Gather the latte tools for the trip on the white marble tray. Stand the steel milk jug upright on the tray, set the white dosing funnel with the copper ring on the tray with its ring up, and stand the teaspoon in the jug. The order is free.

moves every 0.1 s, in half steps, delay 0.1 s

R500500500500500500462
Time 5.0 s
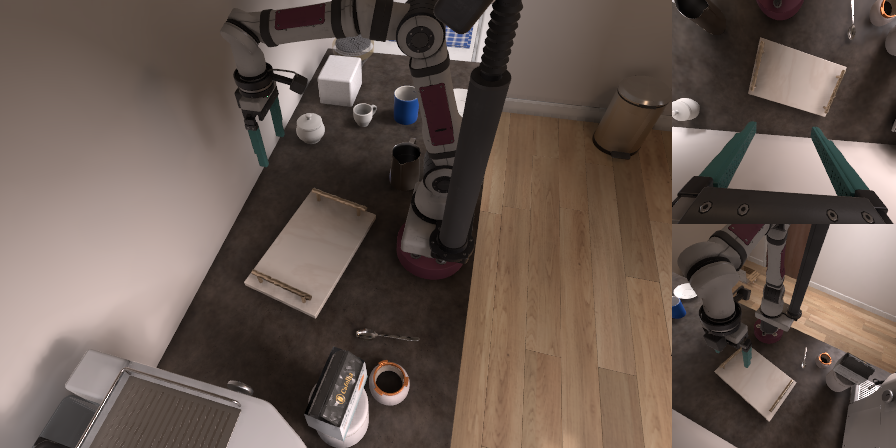C552 R453648418500600500471500404080

R506502505
R516508512500502500500
R531514525500510500500
R549522538500522500500
R560526544500530500500
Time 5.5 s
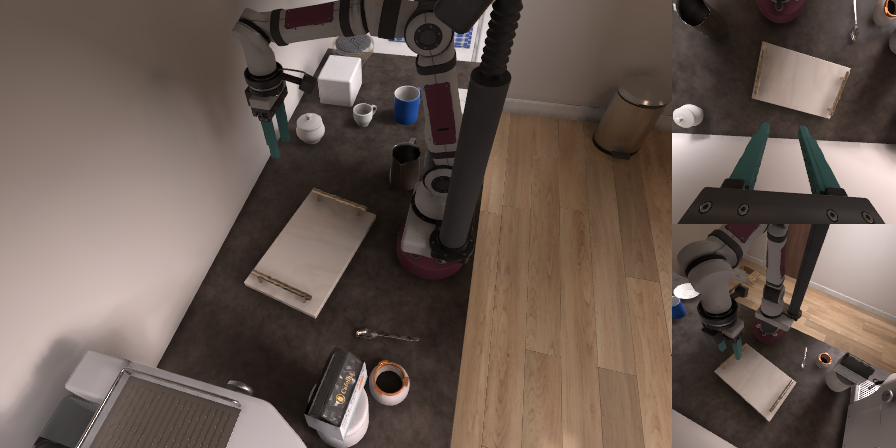C552 R459651424499600500463499407042

R561528546501534498500
R561528548501536498500
R561528548501536498500
R563528547501536498500
R563528547501536498500
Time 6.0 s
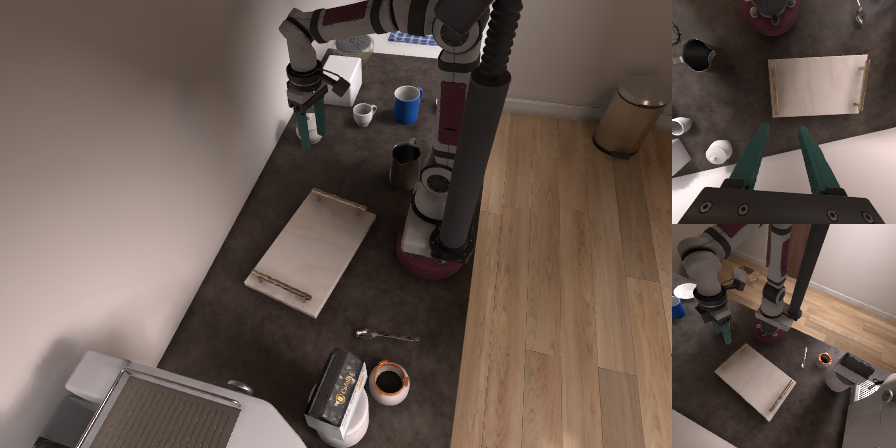C552 R476659437499600500435499424042

R563528547501536498500
R561530548501536496500
R561530548501536496500
R563530547501538498500
R563530547501536498500
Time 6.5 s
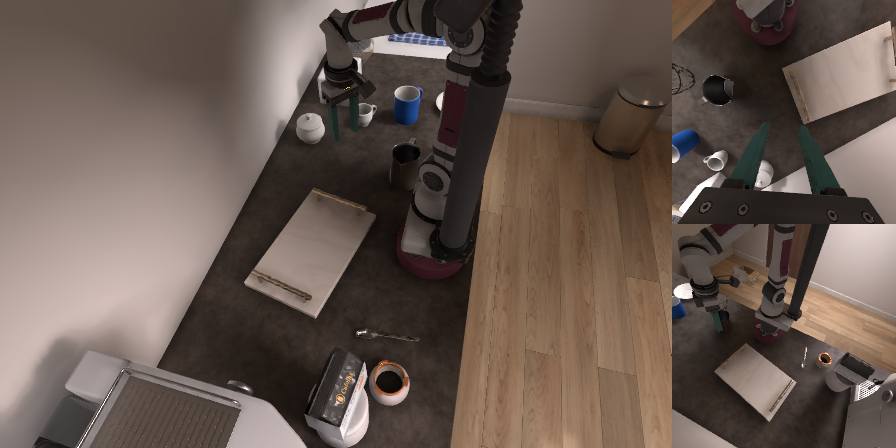C552 R491667448499600499415499447042

R563530547501536498500
R561530546501536498500
R561530548503536497500
R561532548503538497500
R560532547501536498500
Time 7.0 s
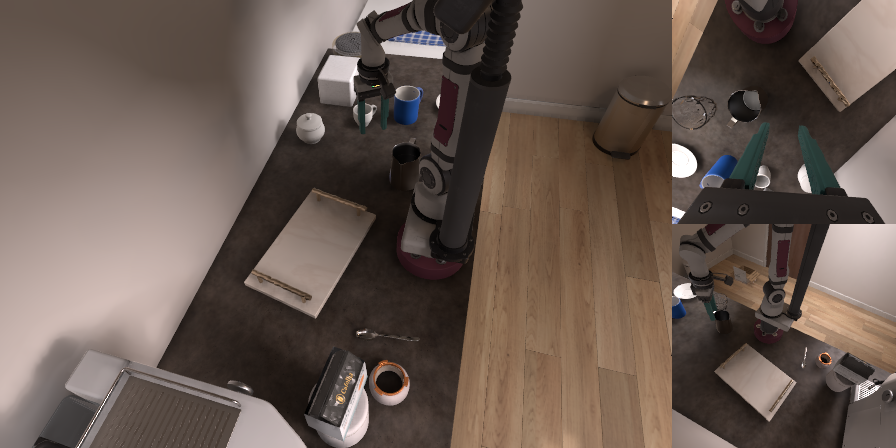C552 R510676462499600500402499483042

R561532546501536498500
R561532546501536496500
R560534547501536496500
R560536547501536498500
R558536546501536498500
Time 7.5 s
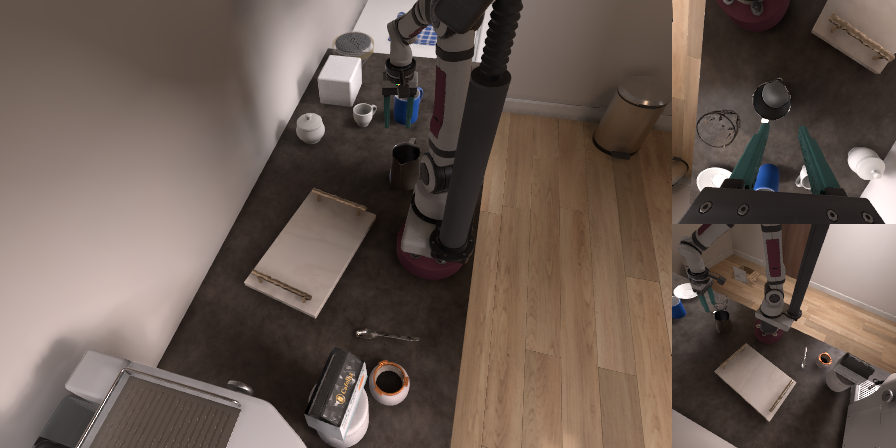C552 R524684473499600499401499513042

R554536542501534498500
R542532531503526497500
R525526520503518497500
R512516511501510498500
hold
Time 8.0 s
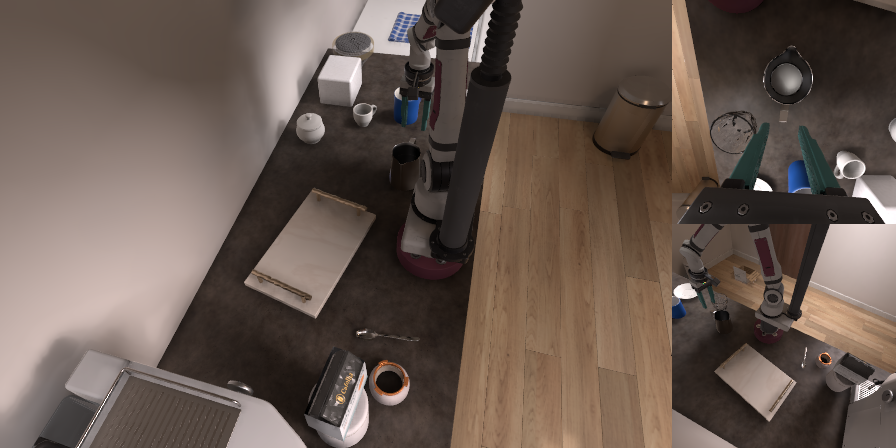C552 R535693482500600499407500537042

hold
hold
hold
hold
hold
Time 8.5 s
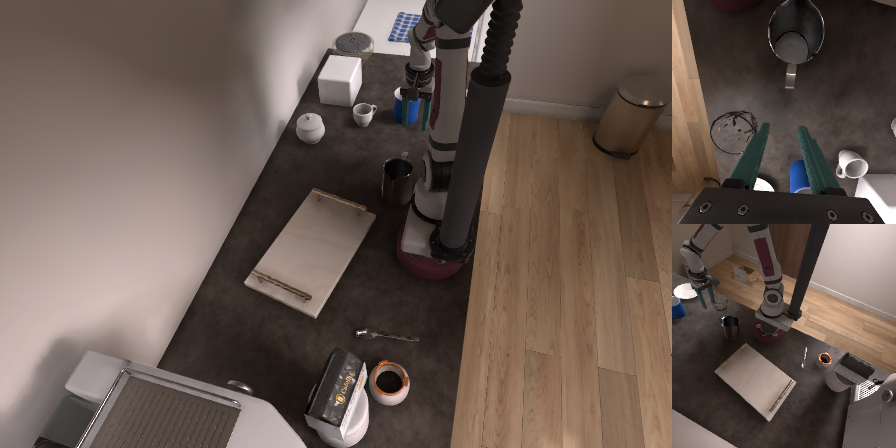C552 R536693482500600500407500537042

hold
hold
R495498490
R488494474497502500500
R477490450492502503500
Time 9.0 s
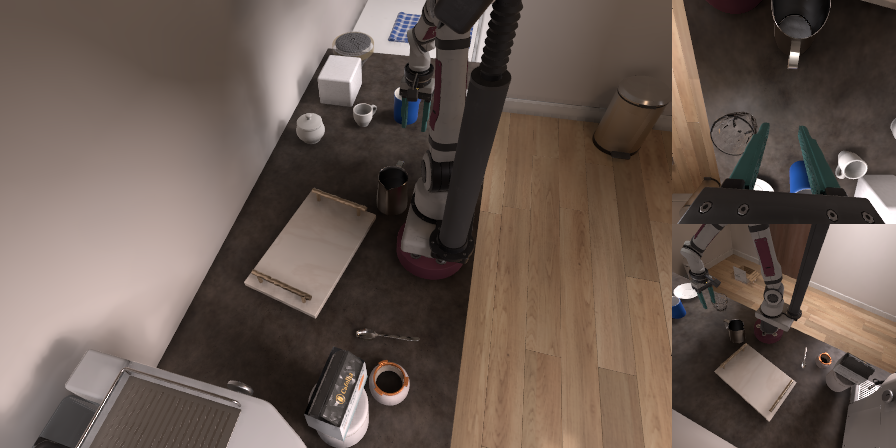C552 R534692479500600499407500538042

R467488431483504507500
R464492420479506508500
R464498420478504510500
R472508444482502508500
R485514468488504505500
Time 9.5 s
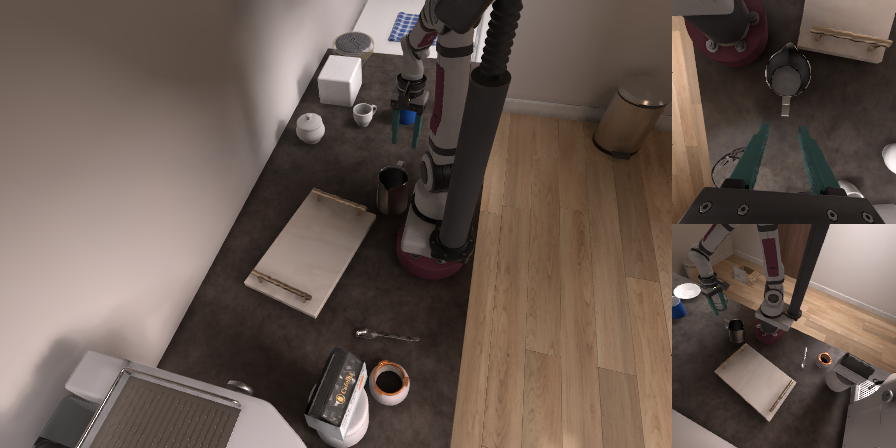C552 R526691462494599485409500541042

R493510486
hold
hold
hold
R500512500499494502500
R500528500499492502500
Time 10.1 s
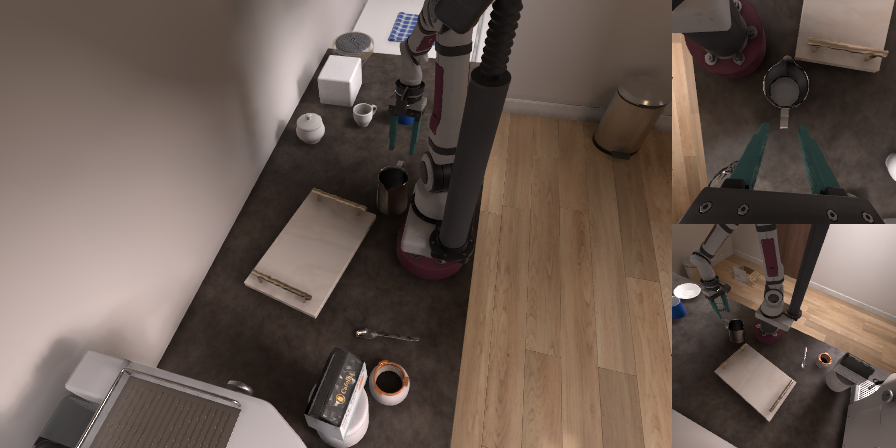C552 R525693459492598481409500542042

R498550499499494502500
R498568499502496501500
R500570500
R500562500
R500546500
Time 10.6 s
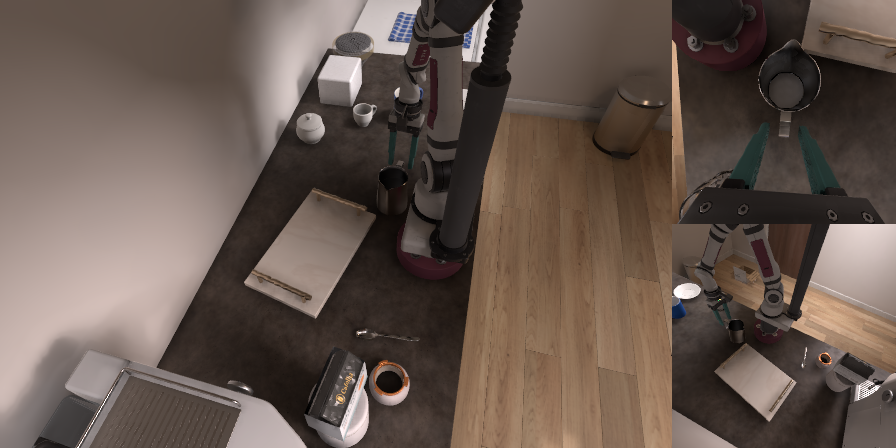C552 R525707459492598480407500537042

R502530501
R502514501
hold
hold
R500500500500500500460
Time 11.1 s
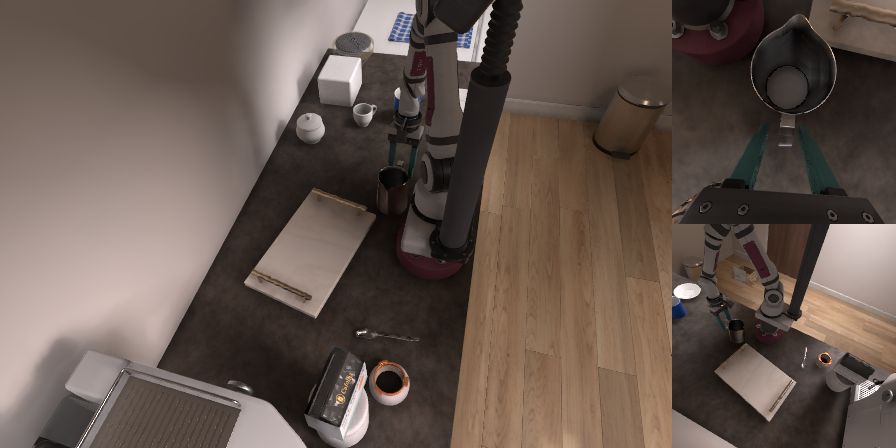C552 R525715459492598481407499537042

R500500500500500500460
R500500500500500500460
R500500500500500500470
hold
hold
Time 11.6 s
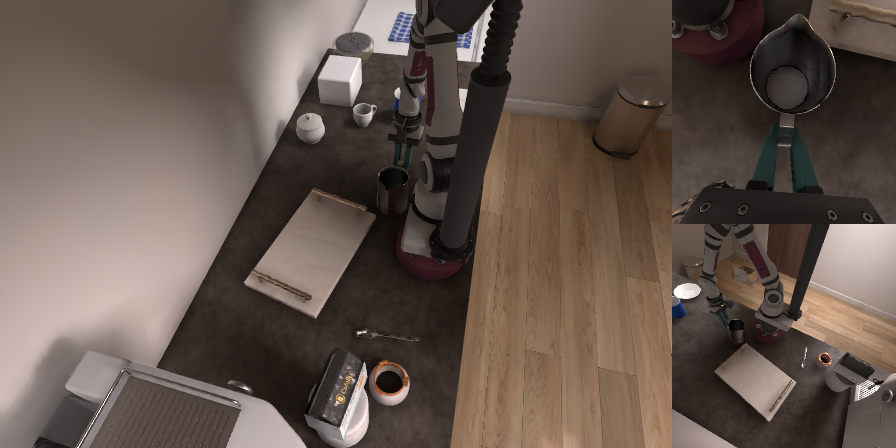C552 R525715459492598481407500538014

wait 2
R500484500500498500500
R497464497500496500500
R487438494498486499500
R475416489498474499500
R455416479499466502500
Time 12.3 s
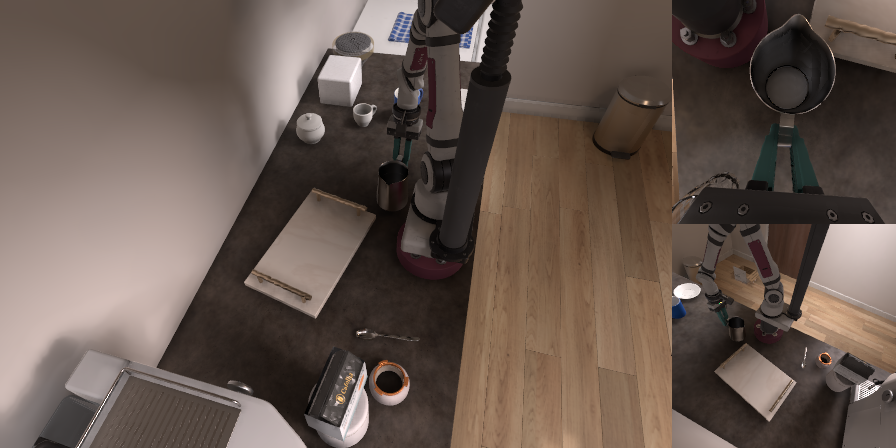C552 R524707458494598481405500532014

R436426470499464502500
R423438464499462502500
R414452459497462503500
R408464456497462503500
R405472457496462502500
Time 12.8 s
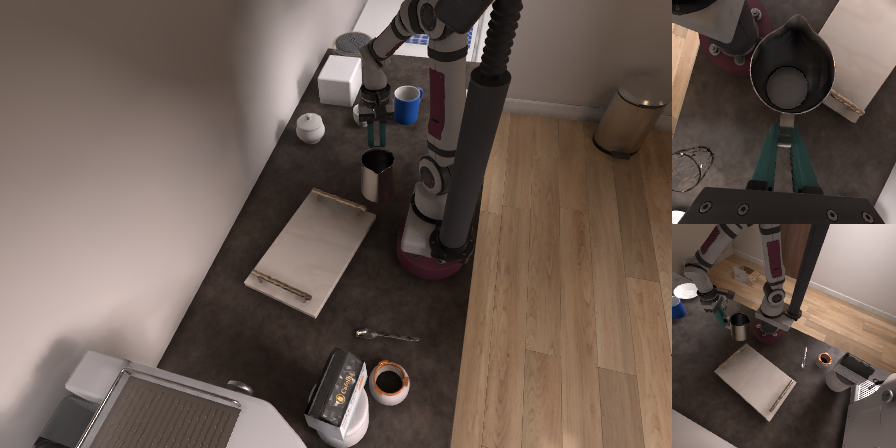C552 R504687449502598480400501495014

R404482455496462502500
R402490454497462503500
R401500455497462503500
R401510455497462503500
R409522458497462503500
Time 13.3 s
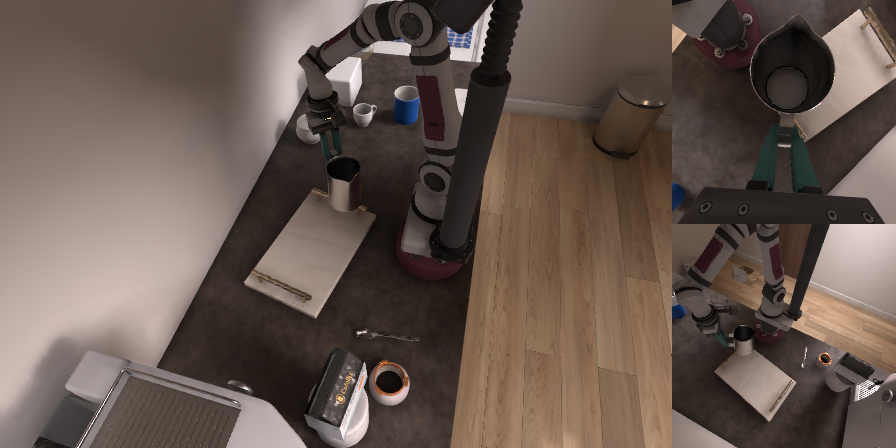C552 R480684438509598482407502463014

R421534463497466503500
R446536477497474503500
R474532488497484503500
R491520495499492502500
hold
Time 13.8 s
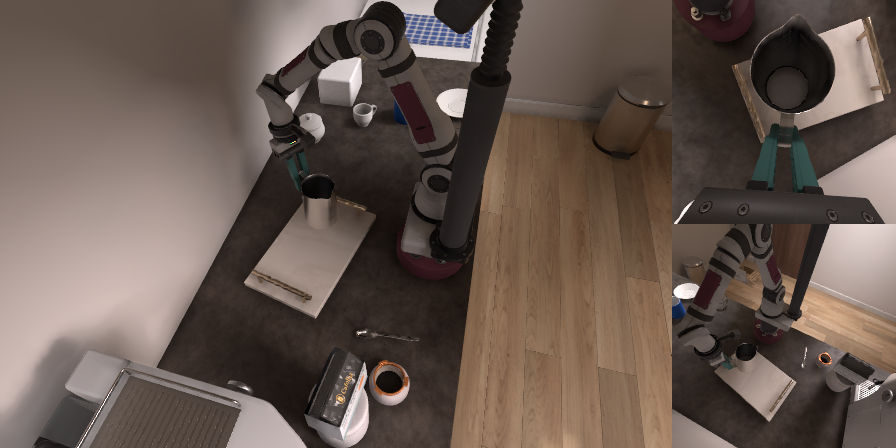C552 R463692430513598484421500439014

R500500500
R500500500498500499500
hold
R500502500
R500514500497500500500
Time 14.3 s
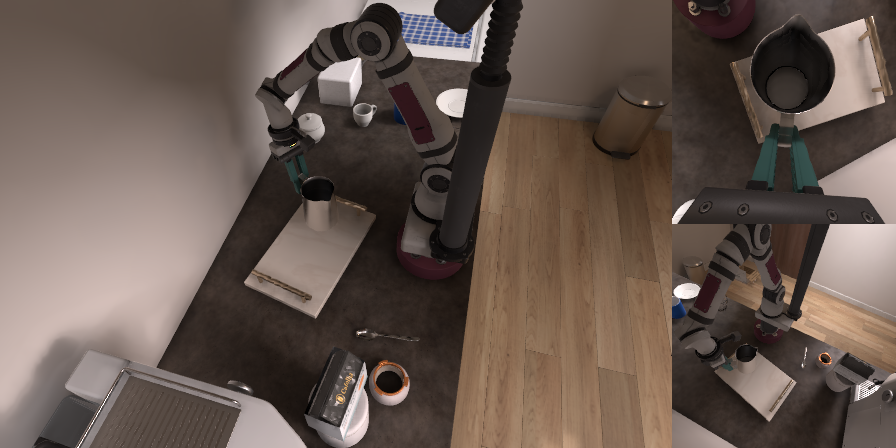C552 R462693430513598484421500438014

R500528500
R500542500
R500550500
R500540500
R500524500
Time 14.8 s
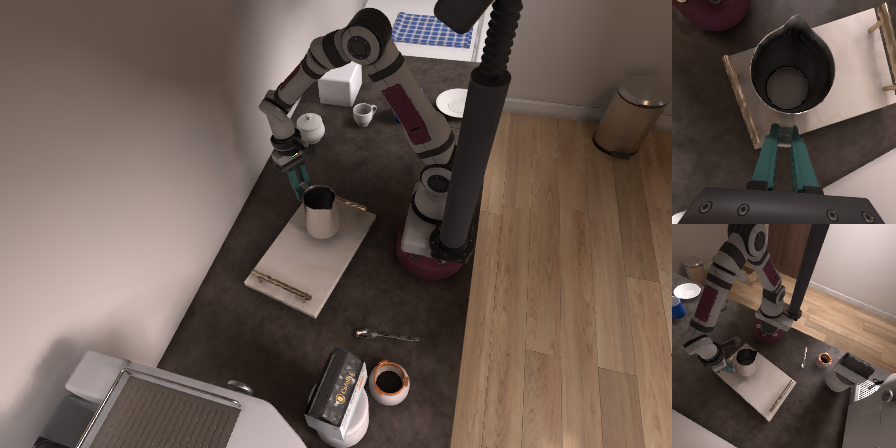C552 R462702430513598483421500438014

R502510501
hold
hold
hold
R500500500500500500522
hold
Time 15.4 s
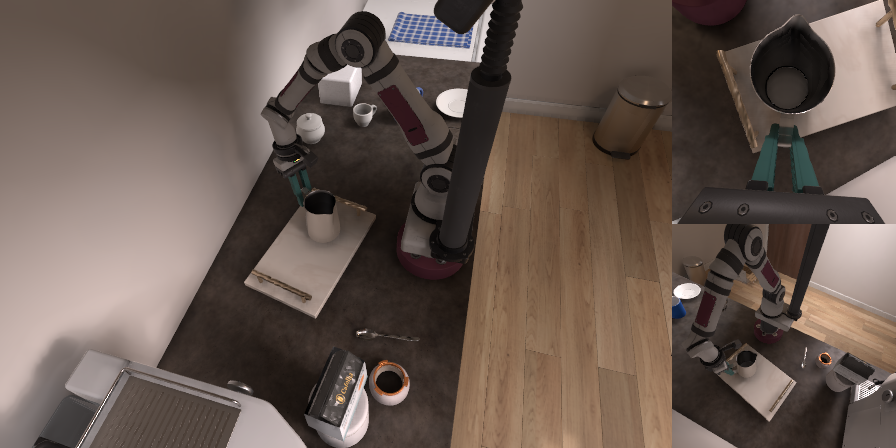C552 R463705430513598483421500438014

hold
hold
hold
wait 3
R499486502
R496468505501500498500
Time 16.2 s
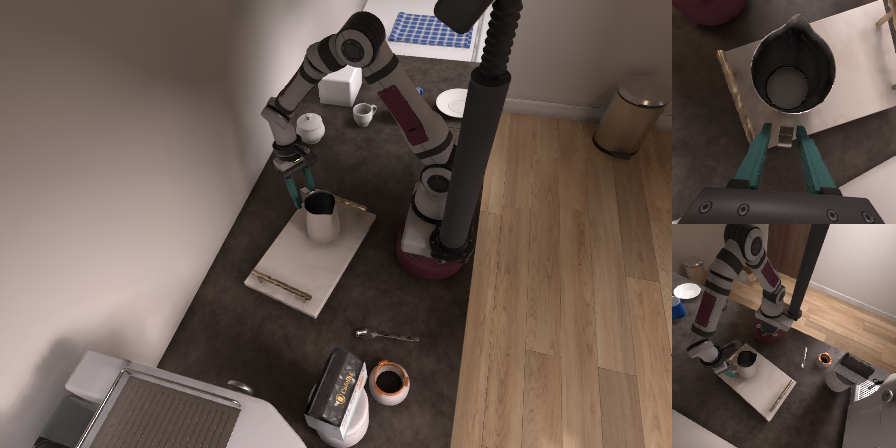C552 R463705430513598483421500438036

R493442508
R495422503498504499540
R508420475497508497540
R523430443494512495540
R533452420492514493530
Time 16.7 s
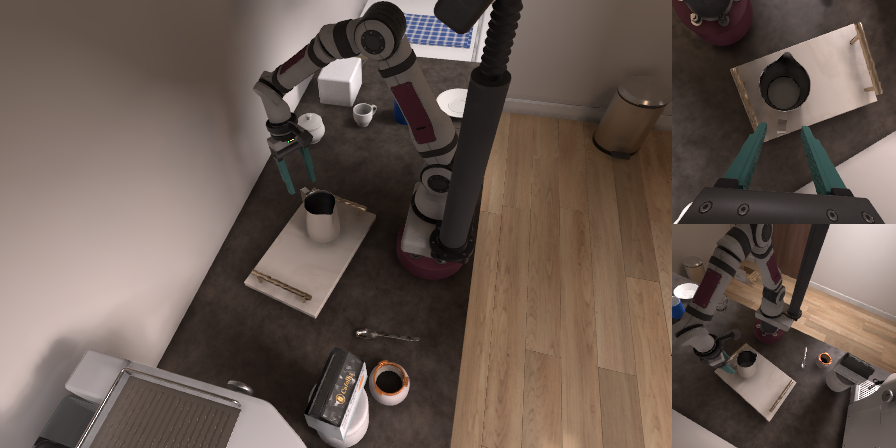C552 R463687428513597482419500442057

R539474407493514496500
R542488401493514496500
R543498399491514495500
R543506399491514495500
R542512401491514495500
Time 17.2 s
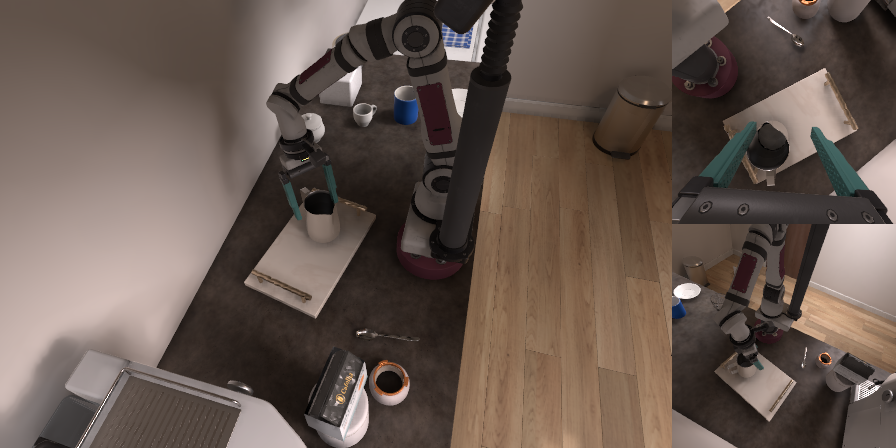C552 R474682402514596475412500453079

R542514401490514496500
R543516402490514496500
R543520402490514496500
R540522402490514496500
R540524402490514496500
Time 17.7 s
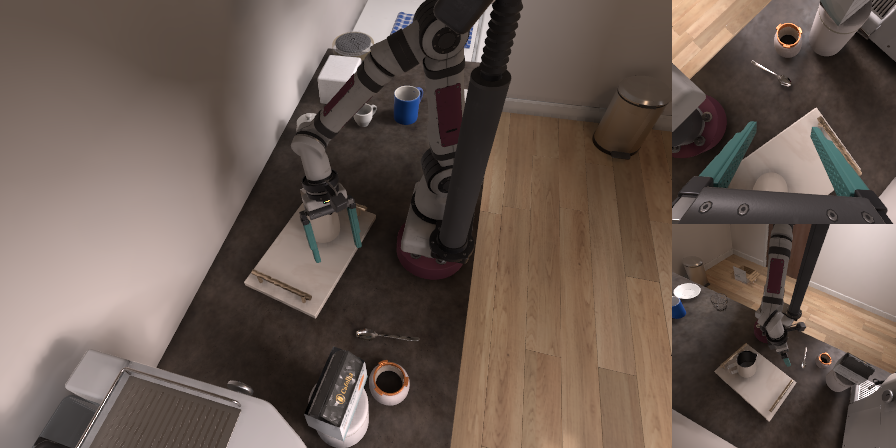C552 R485687375513594467406500465079

R542526404490514496500
R542528404490514496500
R541528405489514498500
R539530410490514499500
R537530413491514498500
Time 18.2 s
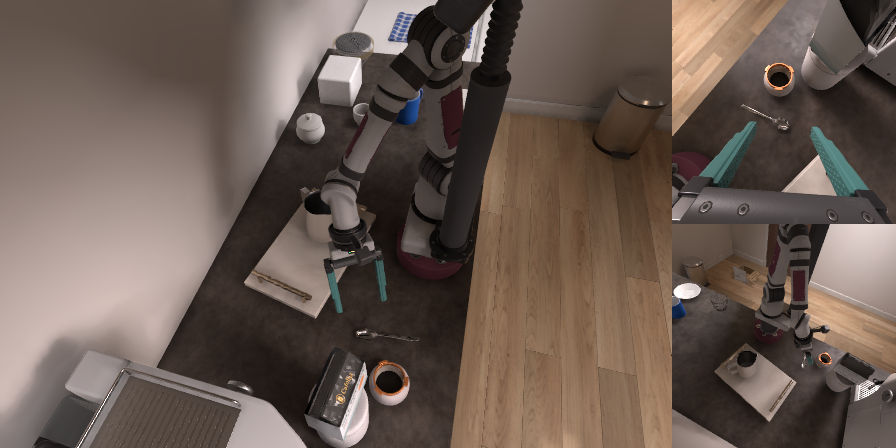C552 R496695349510591459403500477079

R533528420491512498500
R529526430491510498500
R525522442493510499500
R522520450494508500500
R521522455494508500500
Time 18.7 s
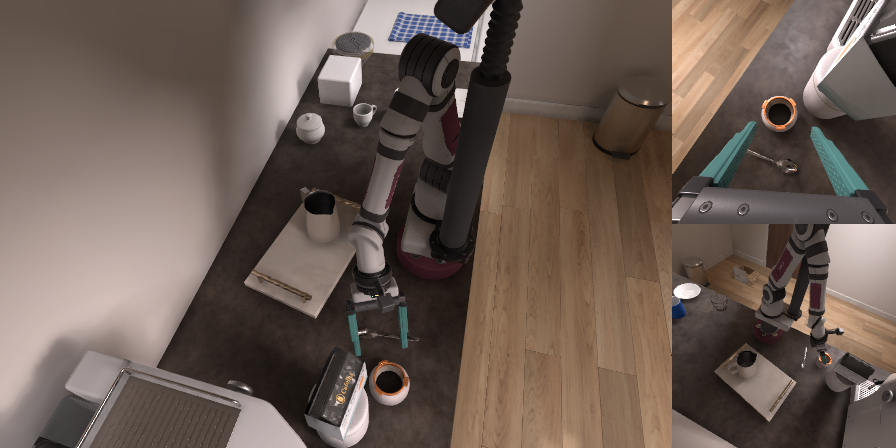C552 R504703328506588453401500487079

R517524459494508498500
R512524468496506499500
R508520478497504500500
R505512488
hold
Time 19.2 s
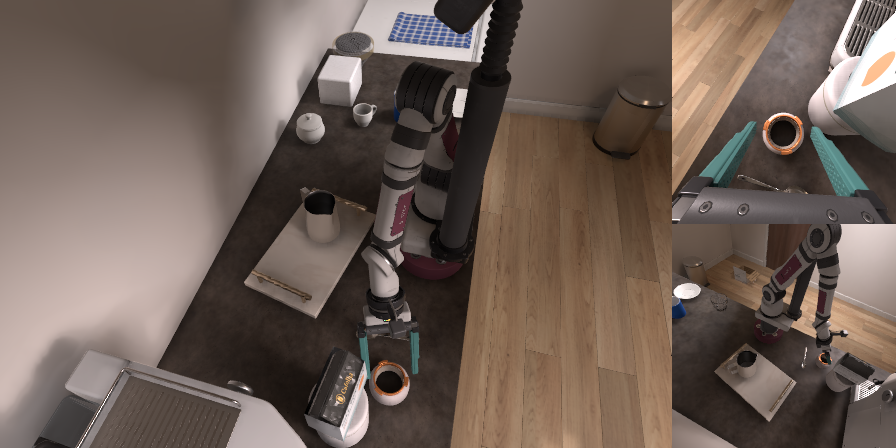C552 R508708321504587451400500492079

hold
hold
R501510498
R501520498499500502500
R500530500
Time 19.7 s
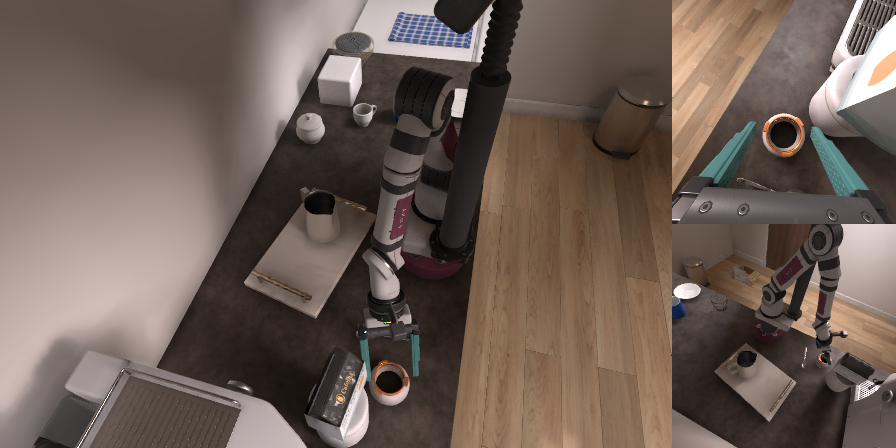C552 R508710320504587450400500492079

R500534500
R500530500
R500522500
R500510500500502500500
hold
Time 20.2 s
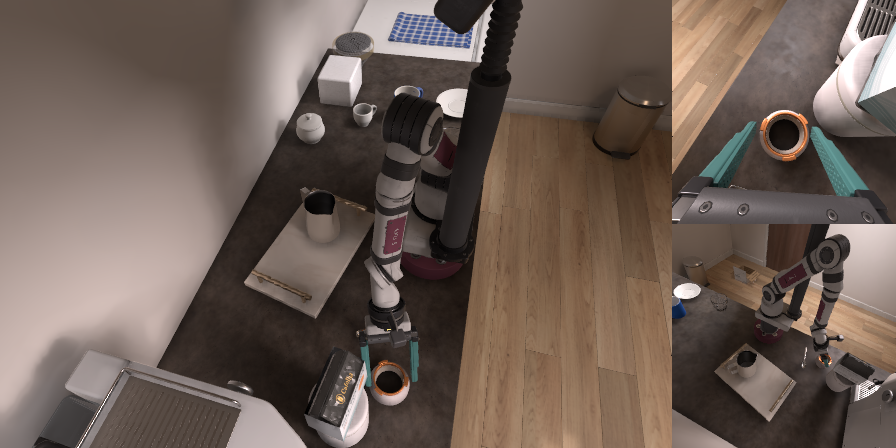C552 R508717320503587450400500493079

hold
R500500500500500500460
R500500500500500500460
R500500500500500500460
R500500500500500500460
R500500500500500500490
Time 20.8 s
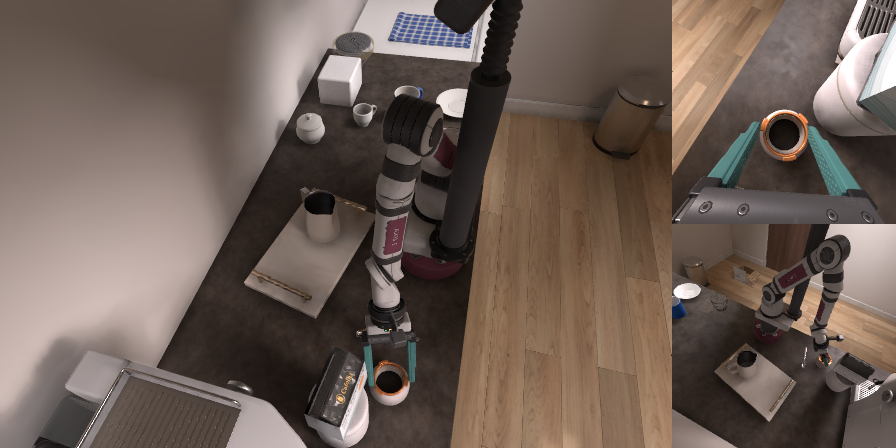C552 R508717320503587450400500493069

R500500500500500500490
R500500500500500500490
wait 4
R500488500
R499472504498498499500
R486458522498488499500
R472450544500480500500
R461450559500472500500
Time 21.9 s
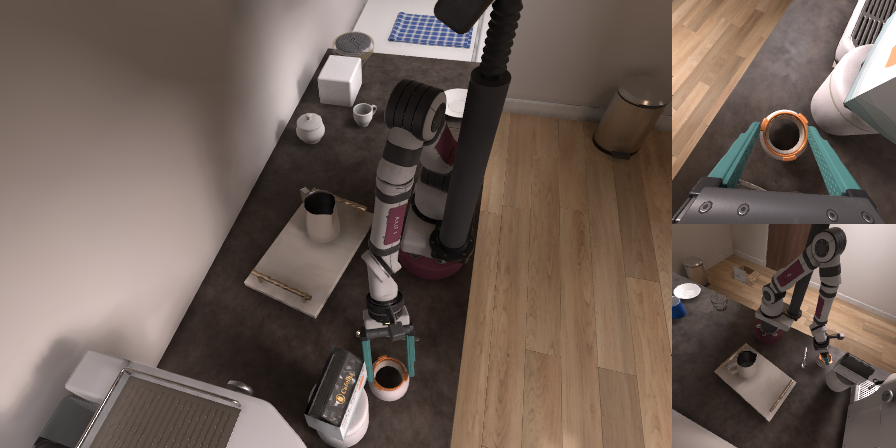C552 R507711323506586449401500489069

R456452571500468500500
R454458577503466500500
R453462578504464501500
R451464580503464500500
R450466581503466500500
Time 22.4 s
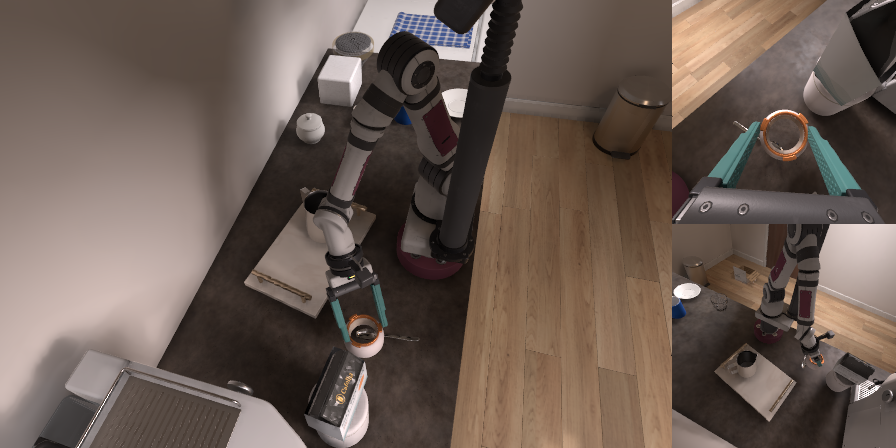C552 R495698341520586453408500460069

R452470583503466500500
R450472584502464501500
R450476584502464501500
R449480583503464500500
R447486584503464500500
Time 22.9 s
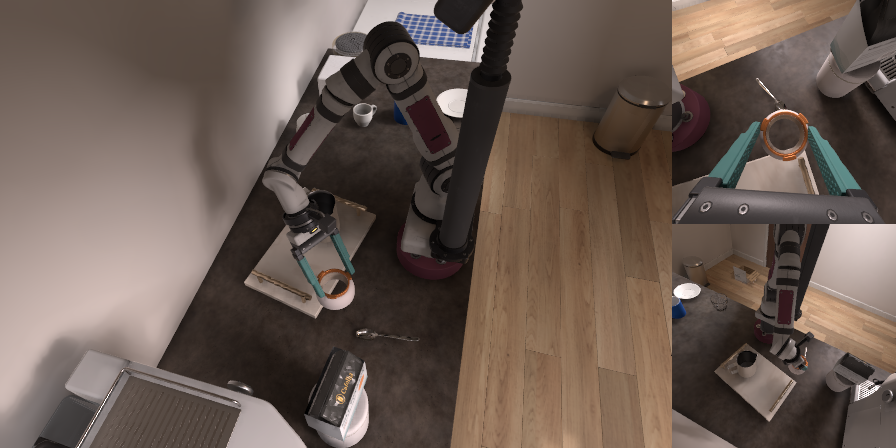C552 R481690364534586462426499433069

R447496584500464500500
R451514577500466500500
R460530564502470501500
R476536540502478501500
R490530518502486501500
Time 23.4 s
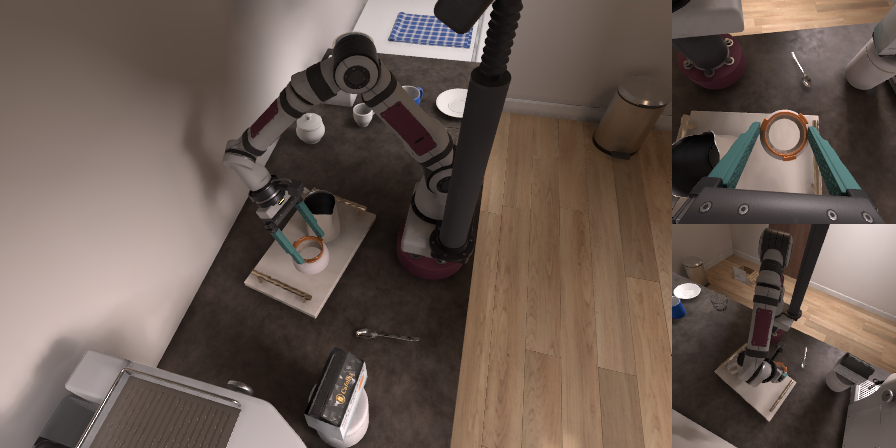C552 R468691385544586475450500413069

R497518503502492501500
R500506500
hold
hold
R498514499498500499500
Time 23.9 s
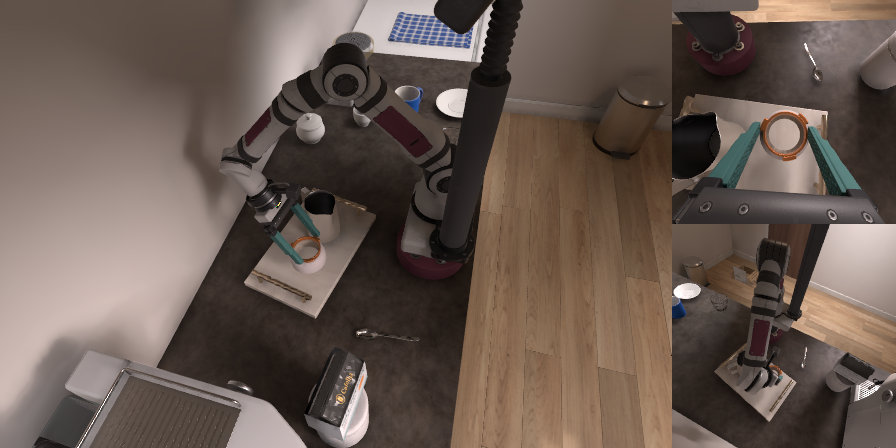C552 R467695388545587479456500410069

R498532499
R500546500
R500550500
R500540500
R500524500
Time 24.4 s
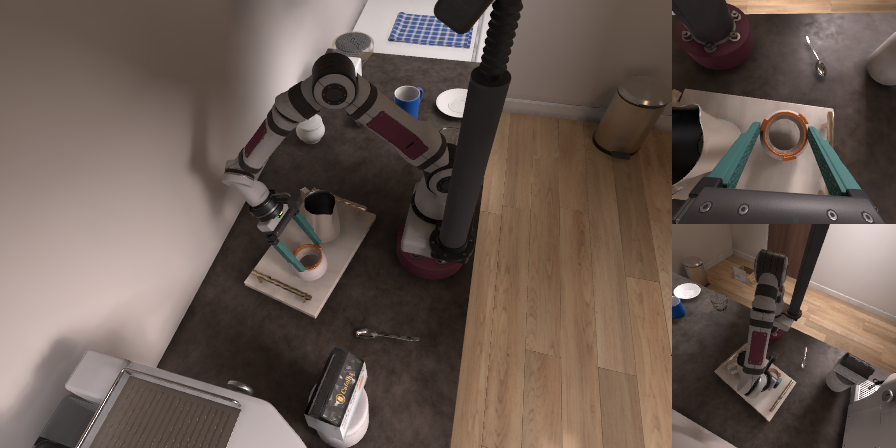C552 R467705388546586478456500410069

R500510500
hold
hold
R500500500500500500511
hold
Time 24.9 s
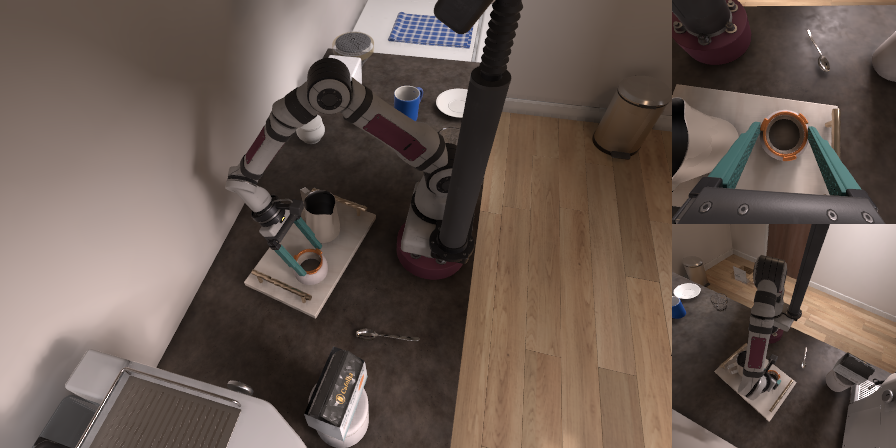C552 R467708388546586478456500410069

hold
hold
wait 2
R493488502
R493478502
R518474486500496503500
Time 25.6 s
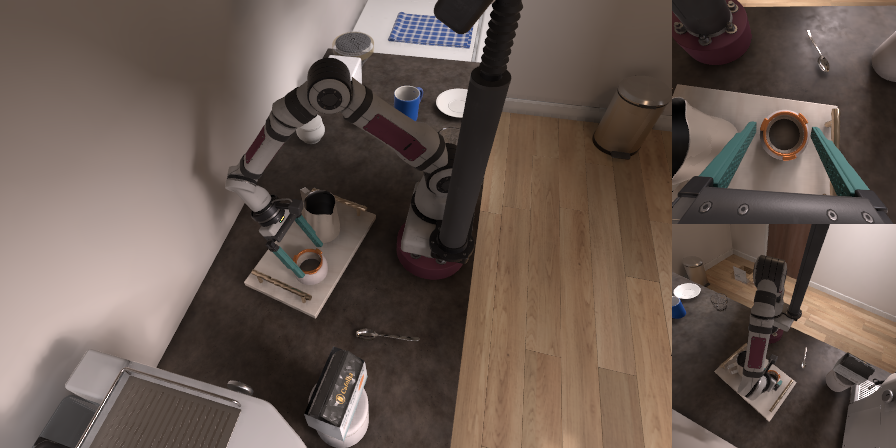C552 R466706388545586478456500410080

R547476464502492504460
R566484449502490504460
R577496443502488504460
R583502442502486504465
R584506441500486506500
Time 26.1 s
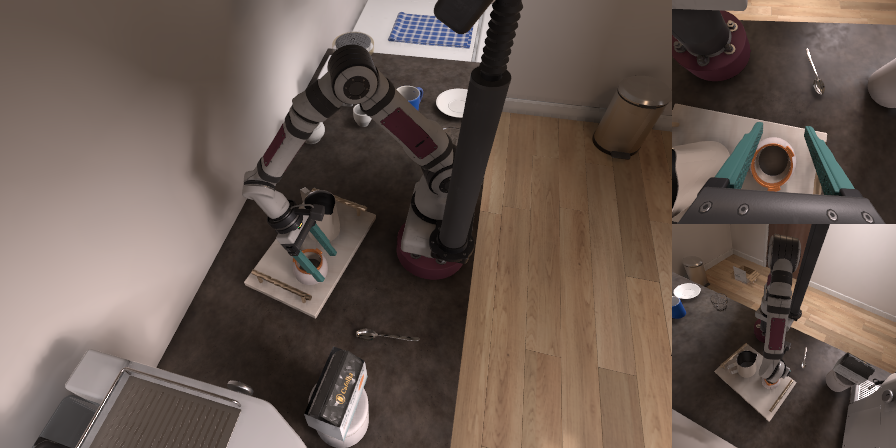C552 R479702378543589483463500407053

R584510441500486506500
R583512442500488506500
R583514442500488506500
R583518442500486506500
R581522444499486504500
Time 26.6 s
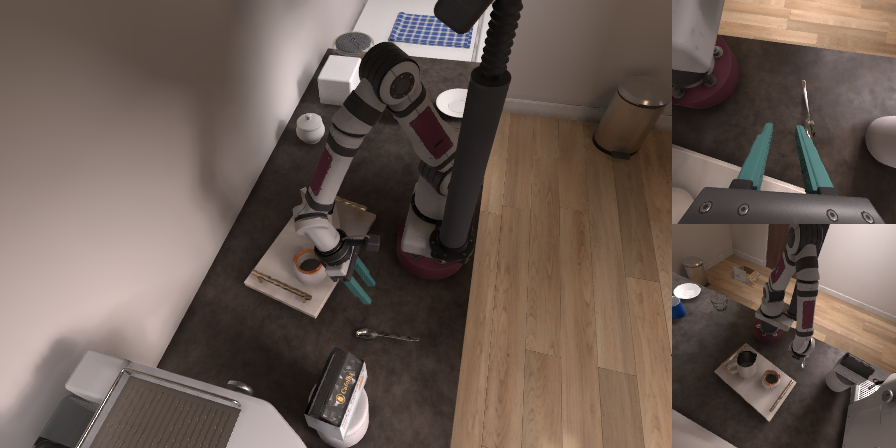C552 R502705362539592490476500403032

R579528444499488504500
R572536449499488504500
R562542456499490504500
R541538472499492502500
R519530487497496500500
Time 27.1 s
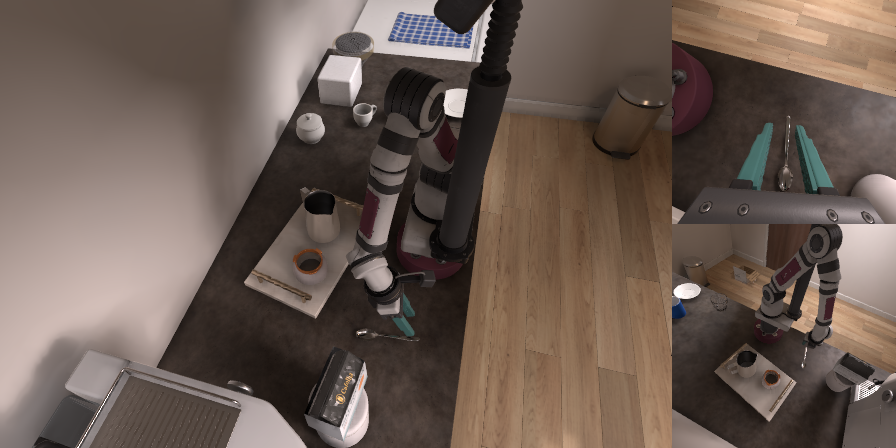C552 R522714348534594496488501401032

R507516495497498500500
R501506498
hold
hold
R500510500
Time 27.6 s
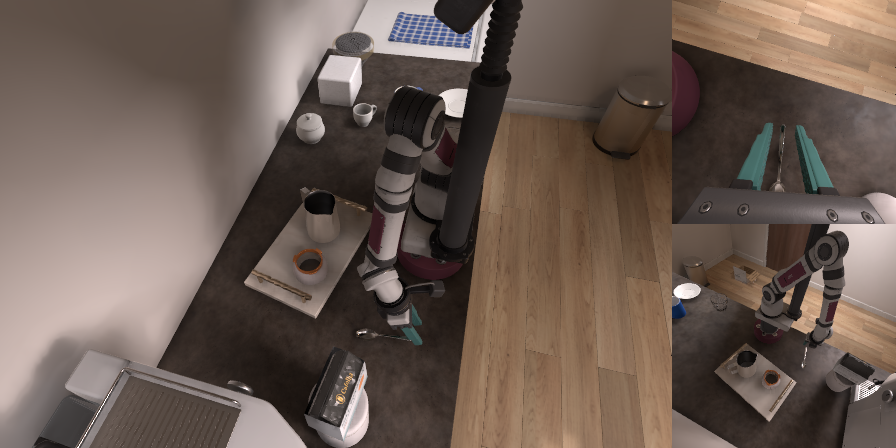C552 R524718346534594496490500400032

R500522500
R502530501
R502534501
R500528500
R500518500
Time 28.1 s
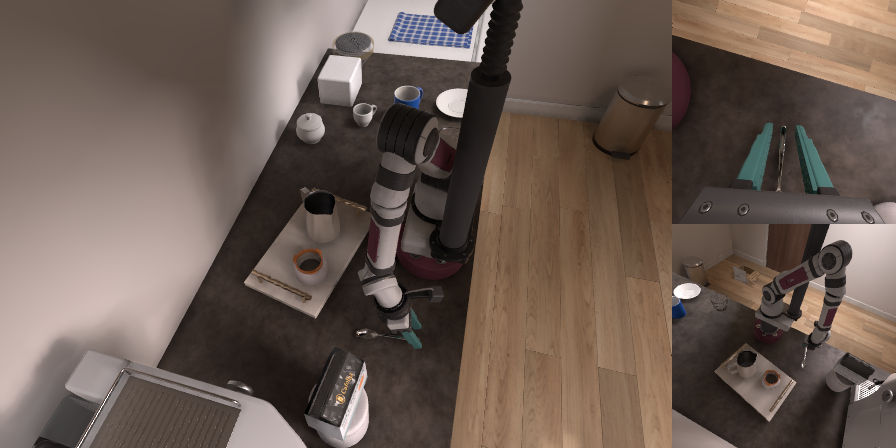C552 R524725346534594496490500400032

hold
hold
hold
R501502498500500500468
hold
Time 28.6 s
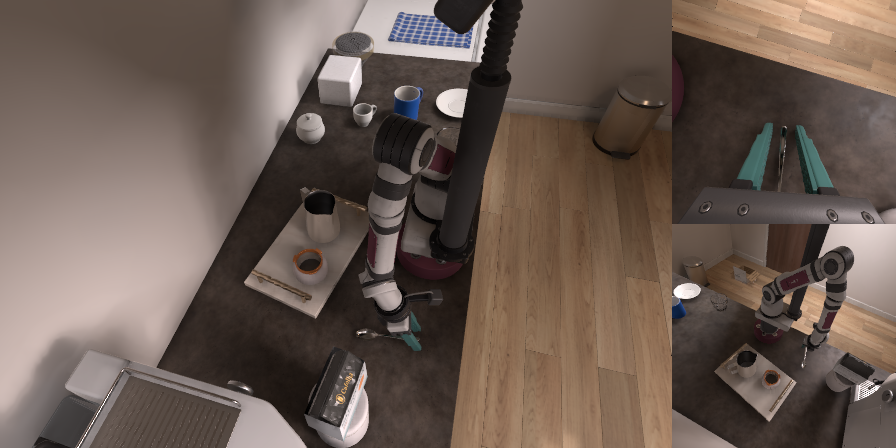C552 R524726346534594496490500400032

hold
hold
hold
R498502499
hold
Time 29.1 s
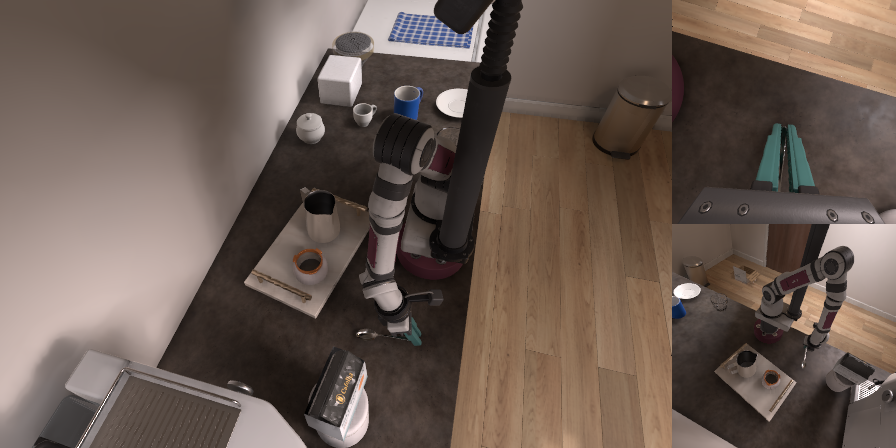C552 R524726346534594497490500400008

hold
R500486500500502500500
R500466500500504497500
R500446503499512489500
R499432507497520482500
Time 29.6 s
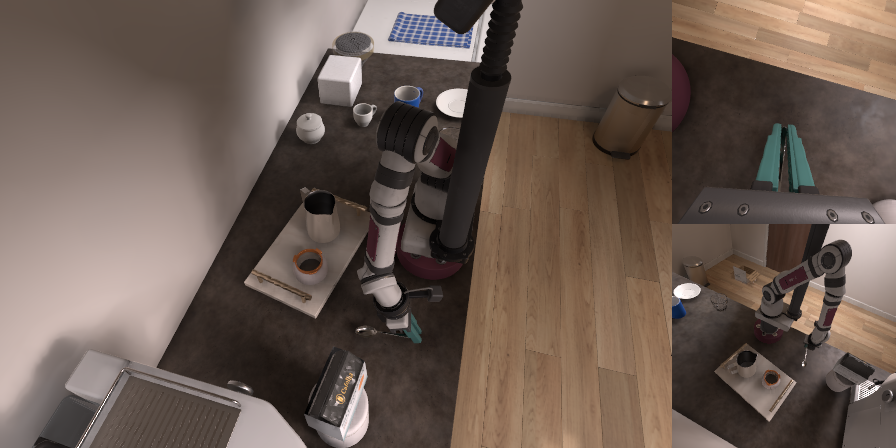C552 R524721346536593495488500401008

R495426512496526478500
R491426516496528475500
R487430521496528475500
R485432524494528476500
R481434528491528476500
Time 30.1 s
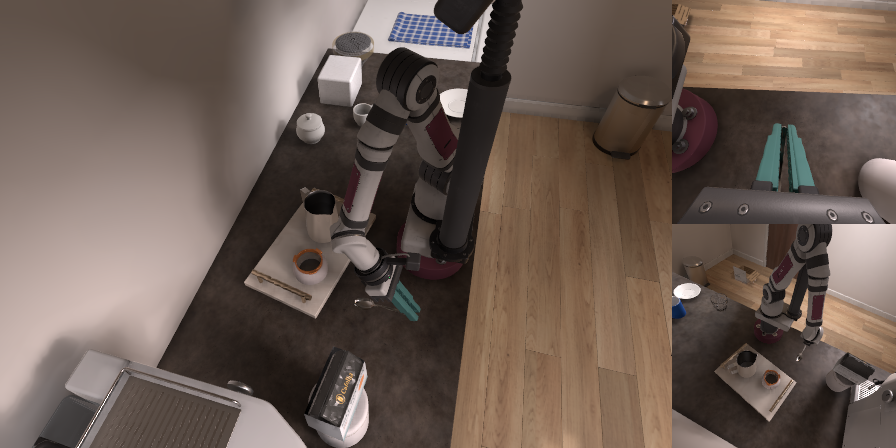C552 R522701350551583479463499407008

R477438533489528477500
R474440536489528477500
R474442536490528478500
R470444537487528478500
R467446540486528480500
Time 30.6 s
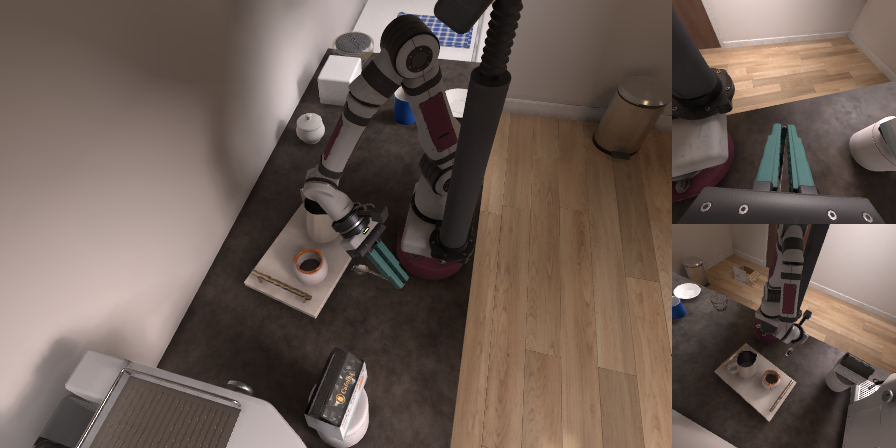C552 R515684359557568455439500421008

R466448542485528481500
R465452543483528483500
R463454545480528483500
R463454545480526483500
R459456547481526486500
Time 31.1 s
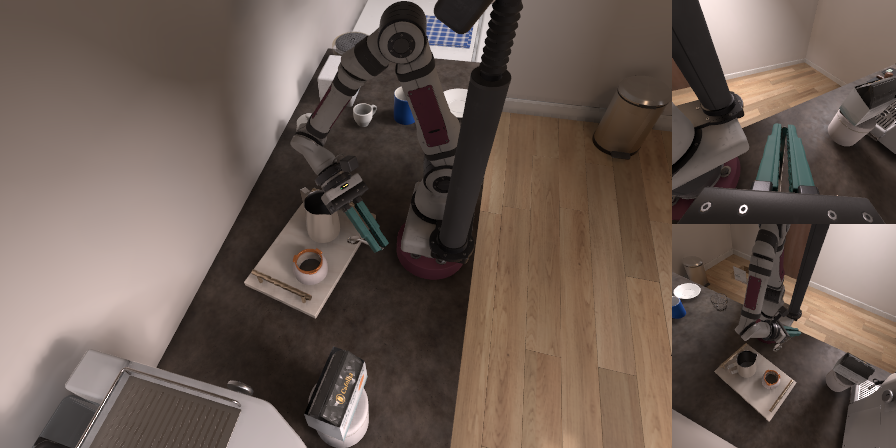C552 R505671371551549430419500441008

R458458548479528487500
R458460551478528486500
R458462551478528489500
R455464551477530490500
R454468553475528492500
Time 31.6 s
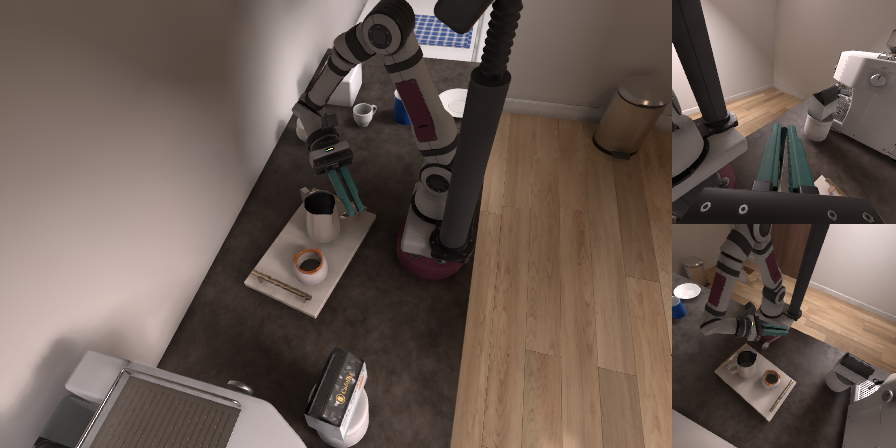C552 R493659385534529410406500465008

R451470556475528492500
R453472557476530495500
R451476558474530496500
R450480560476528497500
R453492557477528499500
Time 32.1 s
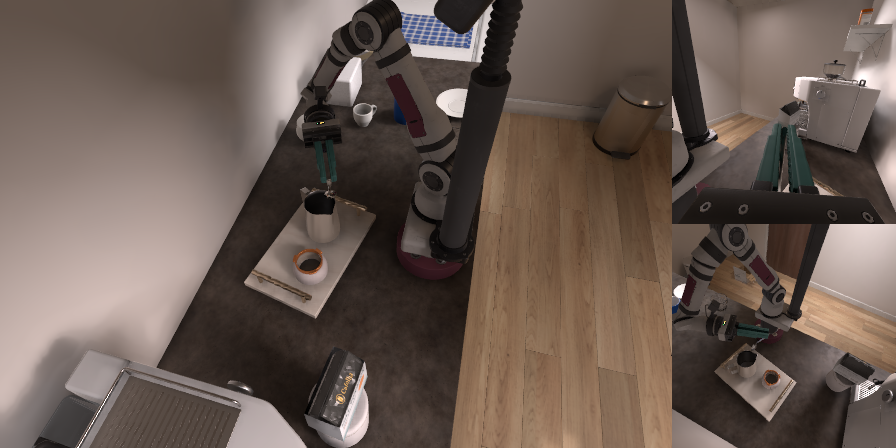C552 R480652401509505401400500491008

R457502552477528499500
R471512536482520500500
R484516518489514501500
R493512508
hold
